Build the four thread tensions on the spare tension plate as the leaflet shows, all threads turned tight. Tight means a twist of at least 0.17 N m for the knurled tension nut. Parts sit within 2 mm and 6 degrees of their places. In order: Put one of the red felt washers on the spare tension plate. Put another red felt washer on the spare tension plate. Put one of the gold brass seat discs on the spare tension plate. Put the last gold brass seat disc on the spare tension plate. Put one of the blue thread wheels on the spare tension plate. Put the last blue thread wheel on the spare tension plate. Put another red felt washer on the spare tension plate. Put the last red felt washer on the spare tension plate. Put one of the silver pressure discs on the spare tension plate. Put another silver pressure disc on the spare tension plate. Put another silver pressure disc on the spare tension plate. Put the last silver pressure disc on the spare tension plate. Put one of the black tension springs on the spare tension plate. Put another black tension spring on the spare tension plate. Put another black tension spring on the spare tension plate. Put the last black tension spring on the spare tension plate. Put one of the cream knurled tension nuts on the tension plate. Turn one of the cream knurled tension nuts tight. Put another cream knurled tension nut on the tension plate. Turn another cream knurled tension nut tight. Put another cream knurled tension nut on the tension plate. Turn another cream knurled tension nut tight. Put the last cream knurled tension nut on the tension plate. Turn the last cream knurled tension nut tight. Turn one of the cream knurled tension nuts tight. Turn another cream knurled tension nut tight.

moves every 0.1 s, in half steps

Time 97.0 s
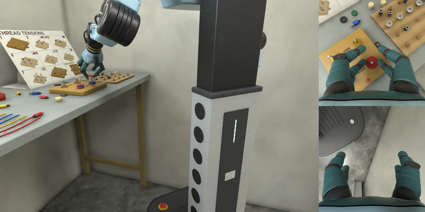C519 R586641507492598520501480598112t519434631i519566631m481566631r481434631e594512486 L416544497464576554583500555025t519521631i519479631m481479631r481521631e469497399

L500516500
L500518500
L500518500
L500516500r500495498
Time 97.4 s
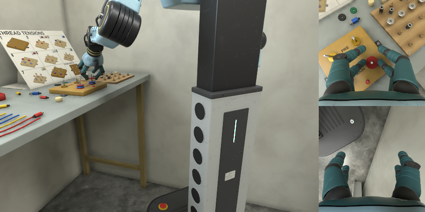C519 R586641507492598520501480598112t519434631i519566631m481566631r481434631e594512486 L416547497464576554583500555025t519521631i519479631m481479631r481521632e470498399

L502514501
L502512501m500504499
L502510501
hold
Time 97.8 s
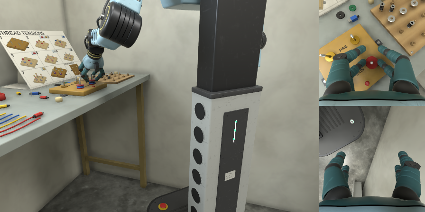C519 R586641507492598520501480598112t519434631i519566631m481566631r481434631e594512486 L416549497464576554583500555025t519521631i519479631m481479631r481521631e470498400

hold
hold
L501498498t500507500i500493500m500498500r500502499
Lm500496500r500503499
L500496500m500496500r500504499
